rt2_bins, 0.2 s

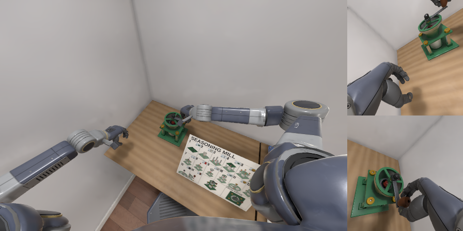R 512 -159 238, 9 -9 -99, 95 31 6, 21, tips 14 29 124, 24 64 125, 7 66 124, -10 43 56, -22 42 51. L 444 219 221, 0 -1 -100, -90 43 -1, 30, tips 15 -24 124, 24 -69 126, 6 -70 125, -10 -40 66, -21 -39 59. Base. Camera 108 -12 816, 61 -10 -79, -17 -99 0

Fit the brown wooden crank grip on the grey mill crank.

0 129 127 128 128 130 128 239 129 129 127 128 128 128 128 128 128 128 128 128 128 128 128 128 128 128 128 128 128 174 128 128 128 128 128 128 128 128 128 128 128 128 128 128 128 128 128 128
